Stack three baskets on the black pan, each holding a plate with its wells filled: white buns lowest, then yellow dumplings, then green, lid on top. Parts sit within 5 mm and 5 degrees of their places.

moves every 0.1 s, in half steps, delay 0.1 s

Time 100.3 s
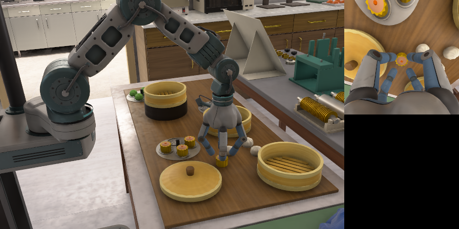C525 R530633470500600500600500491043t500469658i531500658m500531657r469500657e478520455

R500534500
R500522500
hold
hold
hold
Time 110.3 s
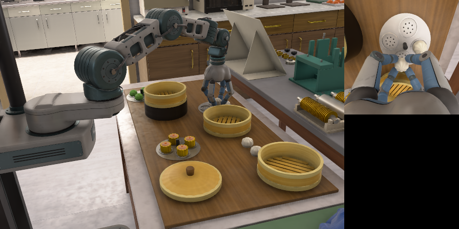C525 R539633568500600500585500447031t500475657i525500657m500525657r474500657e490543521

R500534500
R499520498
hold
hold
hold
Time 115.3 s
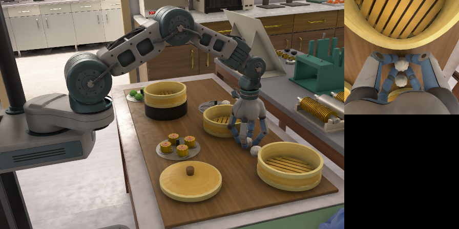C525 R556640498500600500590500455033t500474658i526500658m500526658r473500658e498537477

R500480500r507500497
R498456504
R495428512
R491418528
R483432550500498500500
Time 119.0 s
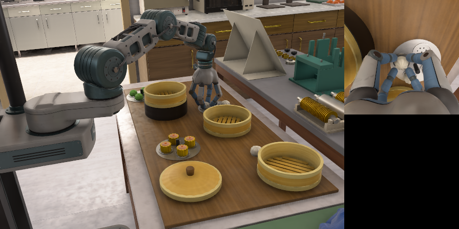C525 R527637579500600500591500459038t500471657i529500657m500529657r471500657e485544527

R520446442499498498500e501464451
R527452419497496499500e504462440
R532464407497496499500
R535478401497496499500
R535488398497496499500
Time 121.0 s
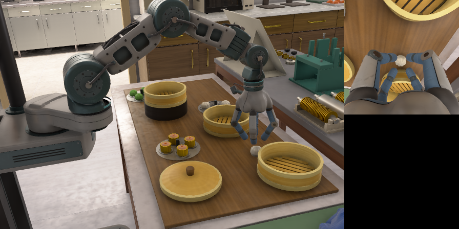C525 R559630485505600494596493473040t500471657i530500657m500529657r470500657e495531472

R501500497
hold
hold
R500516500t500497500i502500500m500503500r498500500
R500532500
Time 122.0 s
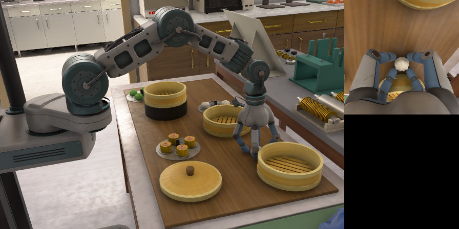C525 R560640483506600494596493474045t500468657i532500657m500532657r469500657e497537471

hold
hold
Rt500511500i488500500m500488500r511500500
hold
Rt500511500i488500500m500488500r511500500
Rt500500499i497500498m500497498r502500498
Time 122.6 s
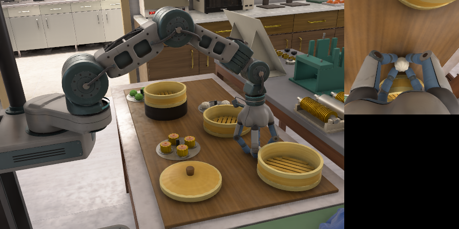C525 R560640483506600494596493474034t500474658i527500658m500527658r473500658e497537471

Rt500503497i492500495m500492495r507500496
Rr508500495
R500492500t500504498r507500497
R500478500i493500497
R497464511
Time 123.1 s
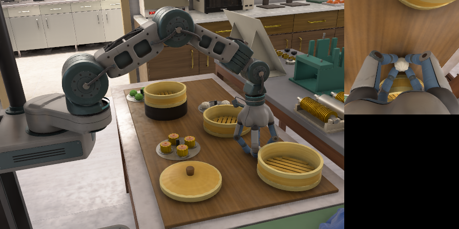C525 R560640483506600494596493474033t500474657i525500657m500526657r474500657e497537471

R493450532500502500500
R489444560
R485446581501504502500
R482452592501504502500
R481458594503504501500
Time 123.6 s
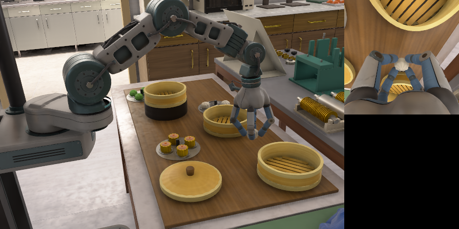C525 R558627494506600494596493472033t500474657i525500657m500526657r474500657e493530476

R479470598503504501500e491500547
R478486601503504501500
R479498603501504502500
R478500605502504503500
R479500607504504502500
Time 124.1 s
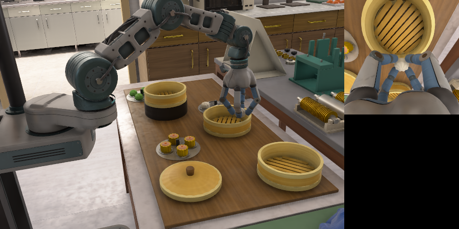C525 R552621520504600496595494468033t500474657i525500657m500526657r474500657e491530490

R478500605503504501500
R478500605503504501500
R477500606503504501500
R478504605503504501500e497534567
R480508604503504501500
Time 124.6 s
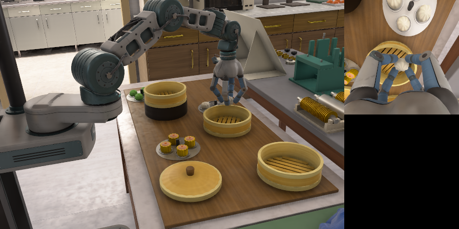C525 R546621549503600498593497464033t500474657i525500657m500526657r474500657e490534508

R479514603503504501500
R479518603503504501500
R479522603504504500500
R480524597504504500500
R483528582503504501500
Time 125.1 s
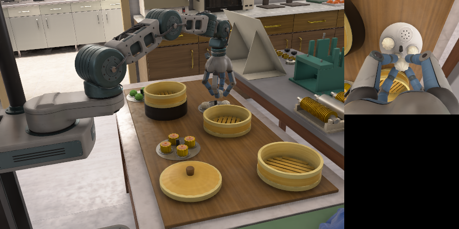C525 R541625576501600500592499461033t500474657i525500657m500526657r474500657e489545527

R487538561
R493546536
R499544514
R501536502
R500526500
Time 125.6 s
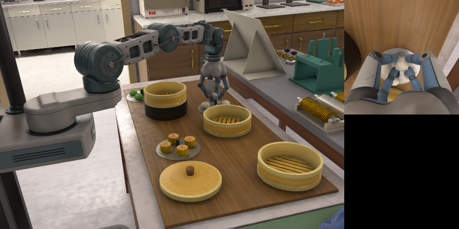C525 R537635590501600500591500459033t500474657i525500657m500526657r474500657e487558539

R500516500
hold
hold
hold
R500500500t500502500i497500499m500497499r503500499
Rt500499500i501500500m500499500r501500500
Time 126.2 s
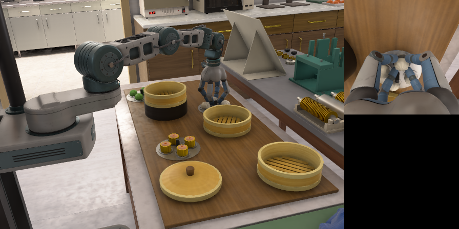C525 R538639590501600501591499459033t500474657i525500657m500526657r474500657e487560539

Rt500498500i502500500m500502500r498500500
Rt500497500i502500500m500502500r497500500
hold
Rt500499500
R500488500i502500500m500501500
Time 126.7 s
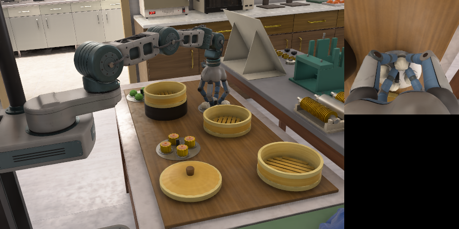C525 R538639590501600501591499459038t500472657i527500657m500528657r472500657e487560539

R500464500t500499500r499500500e499482494
R500452496500494500500m500501500e501476490
R501456490500482500500m500501500e503478485
R500470488500470500500
R500480488500464500500
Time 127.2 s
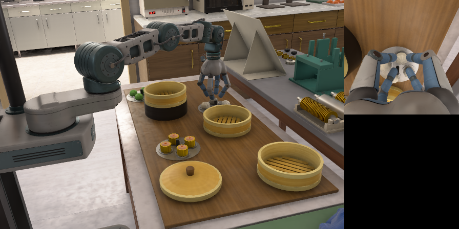C525 R538631589501600501593499464040t500470657i529500657m500529657r471500657e487556537

R500488488498462501500
R500494488498460501500
R503496489500460500500
R502496487500462500500
R498498489498462501500
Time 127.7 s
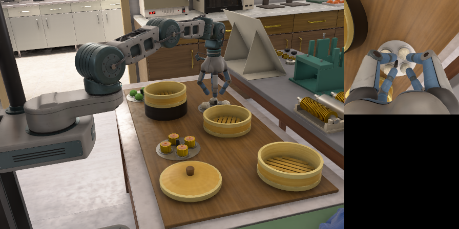C525 R538628587501600501600499495040t500470657i529500657m500530657r471500657e488552534

R498500489498460501500
R501500490500460500500
R503500489500462500500
R500502488500462500500e505506488
R498504489498460501500
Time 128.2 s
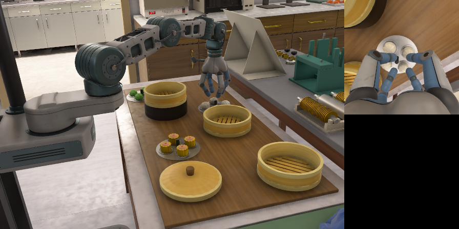C525 R538627583501600501594499534040t500470657i529500657m500530657r471500657e488551532

R502506487498462501500
R501506490500462500500
R500510488500462500500
R501512486500464500500
R500512488500474500500
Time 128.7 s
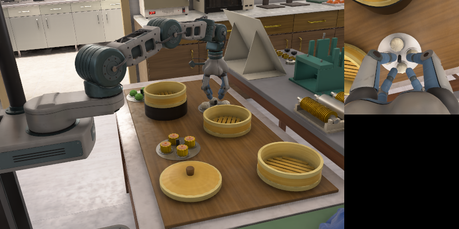C525 R538629581500600500578500563040t500470657i529500657m500530657r471500657e489552529

R500506496500488500500
hold
hold
hold
R502510499t500504500i495500500m500495500r505500500
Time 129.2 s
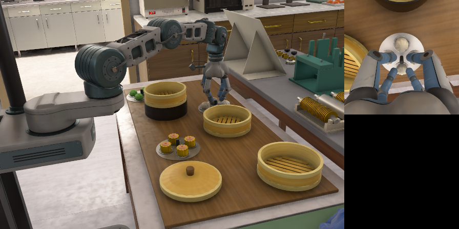C525 R538631579500600500567500574040t500470657i529500657m500530657r471500657e489552528

R500522500
R500530500t500504500
R500526500t500501500i499500500m500499500r501500500
R500516500t500503499i495500498m500495498r505500498
Rt500503500i498500500m500498500r502500500
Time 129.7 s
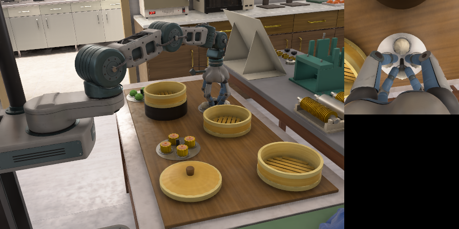C525 R538636579500600500567500574032t500474657i525500657m500525657r475500657e490555528

Rt500502500i496500499m500496499r504500499
Rt500503499i494500498m500494498r506500498
Rt500501500i499500500m500499500r501500500
Rt500503500i498500501m500498501r502500501
Rt500503501i499500502m500499502r501500502
Rt500503501i498500501m500498501r502500501
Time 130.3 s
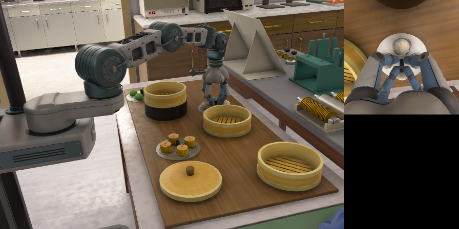C525 R538637579500600500567500574023t500478657i520500656m500520656r480500656e490555528

Rt500504500i496500500m500496500r504500500
Rt500505500i495500500m500495500r505500500
Rt500505500m500495500
Rt500505500i496500500m500495500r504500500
Rt500505500i495500500m500498500r505500500
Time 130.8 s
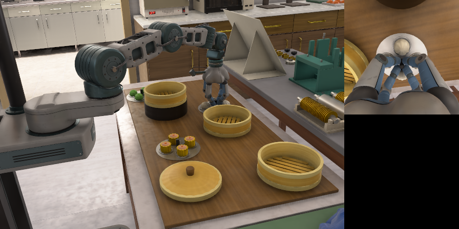C525 R538637579500600500567500574012t500485657i515500657m500515657r485500657e490555528

Rt500502499i497500499m500497499r503500499
Rt500505497i491500495m500491495r508500495
Rt500508494i486500491m500485491r514500491
Rt500509494i485500491m500484491r515500491
R500492500t500509495r514500492
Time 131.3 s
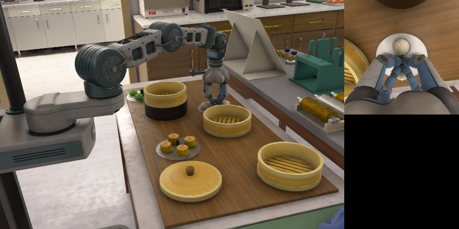C525 R538637579500600500567500574008t500487657i513500657m500514657r487500657e490555528

R500478500
R496452500
R487422498500504500500e491460489
R483396498500506500500e486450485
R480386498500506500500
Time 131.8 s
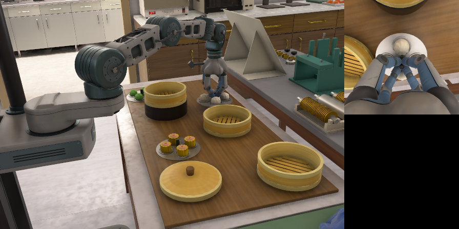C525 R537625579500600500569500573007t500487656i513500657m500513657r487500657e488550527

R468398498500510500500
R447424496498516501500
R424452496498524501500
R400476496499532503500
R388490494501536502500e445456458
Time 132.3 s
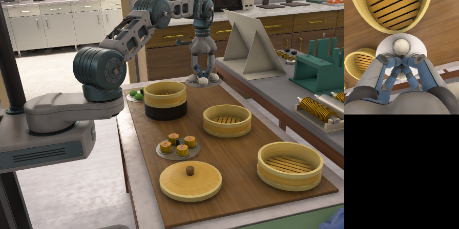C525 R523605579500600500579500562007t500487656i513500657m500513657r487500657e481534522

R384494492500538500500
R385494493500538500500
R384494496499538503500
R399506494499532503500
R425530495501522502500
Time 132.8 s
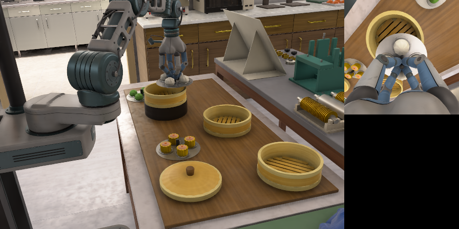C525 R493604577500600500595500531007t500487656i513500657m500513657r487500657e466523513

R457554497501514502500
R483570498e500528507
R497568499
R502552499
R500530500
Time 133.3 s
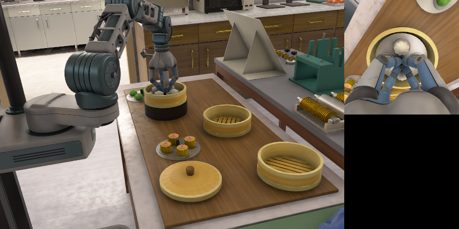C525 R485619576500600500597500523007t500487656i513500657m500513657r487500657e462526513

hold
R500500500
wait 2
R500500500t500506497i489500494m500489494r510500494
Rt500502499i496500498m500496498r504500498
Rt500499500i501500500m500501500r499500500
Rt500497500i503500500m500503500r497500500
Rt500495500i505500500m500505500r495500500
Rt500493500i507500500m500507500r493500500
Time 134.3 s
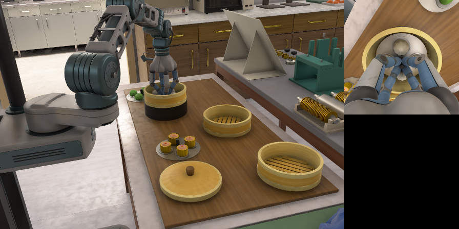C525 R485621576500600500597500523011t500485657i515500657m500515657r485500657e462527514

Rm500505500r495500500
Ri503500500
R500494500
R500470500
R502442499
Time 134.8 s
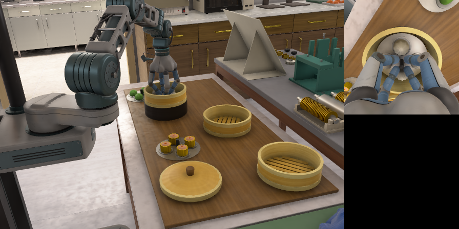C525 R485621576500600500597500523024t500478657i521500657m500521657r479500657e462527514

R513434490
R531446477
R555472459
R571494447
R580506439
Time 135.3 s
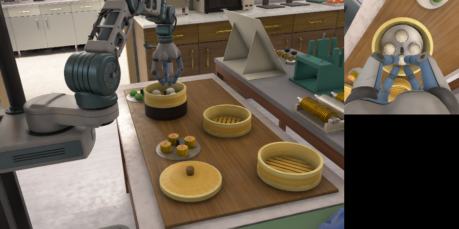C525 R491608572500600501597500523024t500478657i521500657m500521657r479500657e463522508

R582508438
R582516438e535516468
R580524439
R580528439
R580530439499500498500
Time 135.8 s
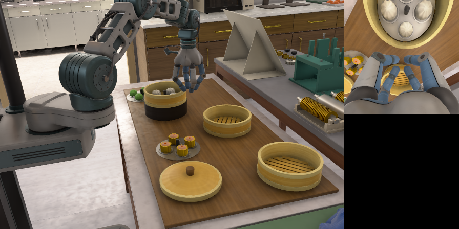C525 R512612556499600500597500523024t500478657i521500657m500521657r479500657e473524500

R579530440
R579530440
R577530441
R574530445
R562526455
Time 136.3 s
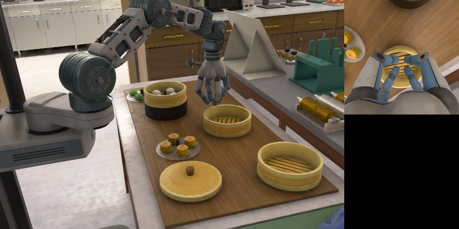C525 R533620540500600500597500523024t500478657i521500657m500521657r479500657e483530494

R545522467
R524512481
hold
R500500500
hold
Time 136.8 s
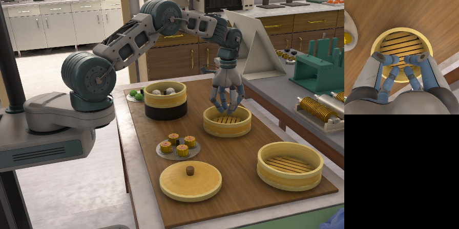C525 R543624532500600500597500523024t500478657i521500657m500521657r479500657e489534492

hold
R500516500t500487500i513500500m500513500r487500500e499514498
R500530500t500475500i525500500m500525500r475500500
R500538500t500470501i535500500m500535500r465500500
R500532500t500468500i534500500m500533500r466500500
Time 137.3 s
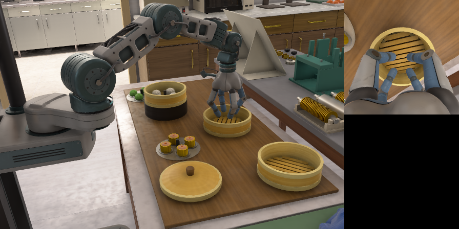C525 R544628532500600500597500523056t500462657i536500658m500536658r464500657e489536492

R498522501t500479500r477500500
R500508500
hold
Rm500502500
hold
Rt500492500i510500500m500511500r490500500
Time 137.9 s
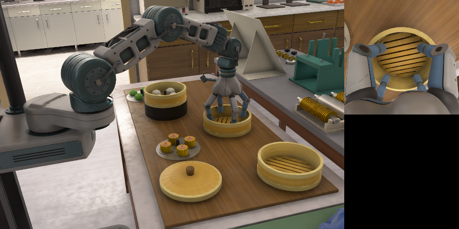C525 R543632532500600500597500523109t500436657i564500658m500564658r436500657e490538493

hold
Rt500493500i510500500m500510500r490500500
Rt500496500i509500500m500509500r492500500
Rt500493500i512500499m500511499r489500499
Rt500491499i515500497m500515497r486500498
Rt500489498i517500496m500517496r483500496
Rt500487497
Rt500485496
Rt500483495
hold
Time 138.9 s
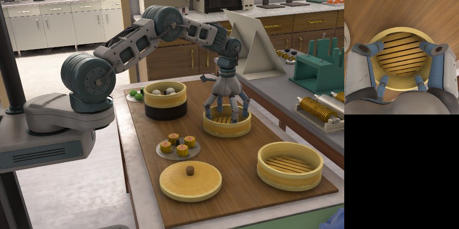C525 R543632532500600500597500523122t500430658i571500659m500571659r429500658e490538493

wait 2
R500486500
R499470503
R485448514500496500500
R467434524500492500500
R453424534498488501500
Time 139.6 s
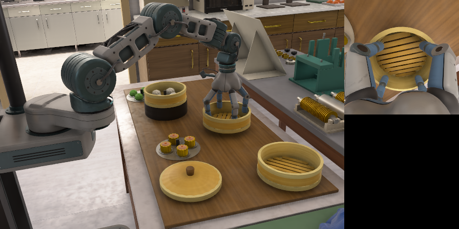C525 R542626533500600500597500524122t500430657i571500659m500571659r429500658e488535492

R445422541498486501500
R441424546501484502500
R440426544501484502500e464468505
R440438544500482500500e464474510
R436452549500482500500e467482515
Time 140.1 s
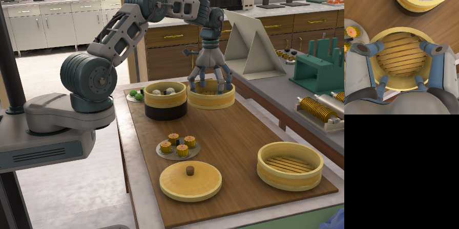C525 R528607544500600500593500536122t500430657i571500659m500571659r429500658e479524494

R428468556498480501500
R421482560500478500500
R416490563500476500500
R415490561501476502500
R416488563501478502500
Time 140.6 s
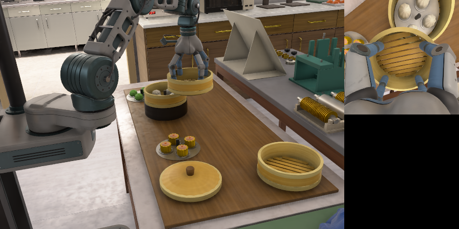C525 R509599558501600500584500554122t500430657i571500659m500571659r429500658e469520499

R418490562500478500500
R422496557500478500500
R433504551500480500500
R455522533500488500500
R476536519501494502500
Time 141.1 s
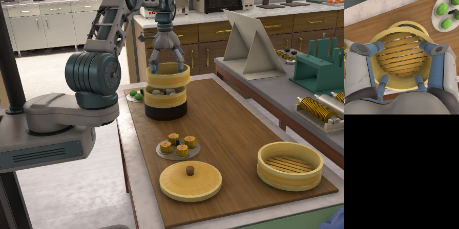C525 R488598574500600500572500569122t500430657i571500659m500571659r429500658e461518508

R491528505
R498510501
R500498500500500500500
R500498500
hold
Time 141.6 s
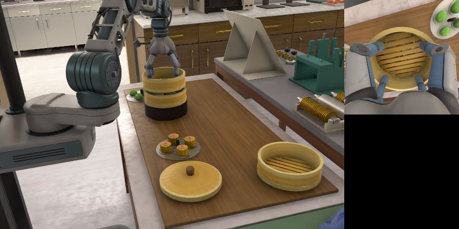C525 R484603576500600500570500571122t500430657i571500659m500571659r429500658e461520510

R500500500
R501504502
R503508501
R502510499
R501510497
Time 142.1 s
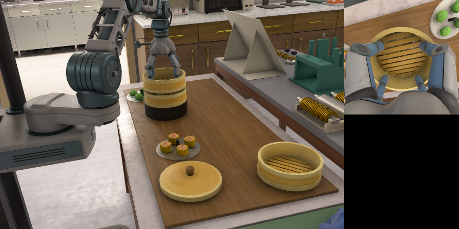C525 R485604577500600500570500571122t500430657i571500659m500571659r429500658e461521511

R499508498
R498508501
R500510500
R500508500
Re501510497
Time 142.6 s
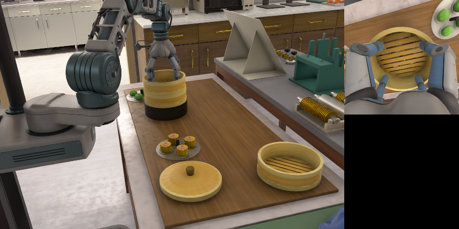C525 R485606577500600500570500571122t500430657i571500659m500571659r429500658e461521511

R500500500500500500500t500496501i514500497m500514497r488500498e499502498
Rt500494501i517500496m500517496r485500497e500498500
Rt500492501r483500496
Rt500490500
Rt500488499
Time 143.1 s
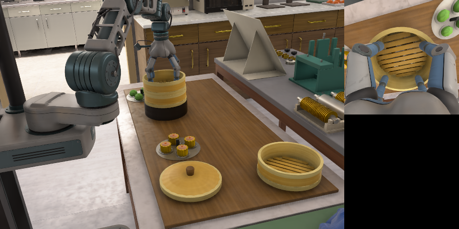C525 R485606576500600500570500571123t500430659i571500659m500571659r429500658e461521511

Rt500486497
Rt500497498i501500499m500502499r500500499
R500500500t500506498i492500499m500492499r510500499
R500498500t500508499i491500499
R500484500t500511499i490500499m500491499r511500499
R499464498t500512500i489500500m500489500r512500500
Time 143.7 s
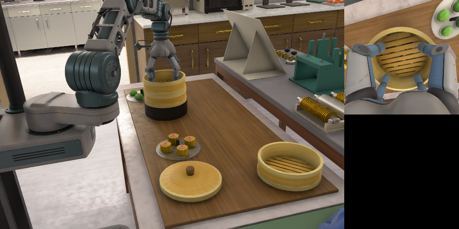C525 R485606577500600500570500571114t500434657i566500658m500566658r435500657e461521511

R501450486t500512500i488500500m500489500r512500500
R504448467498498501500t500512500i488500500m500488500r512500500
R510464438498492501500t500512500i488500500m500488500r512500500
R514486413500488500500t500512500i488500500m500488500r512500500
R516500396500488500500t500512500i488500500m500488500r512500500
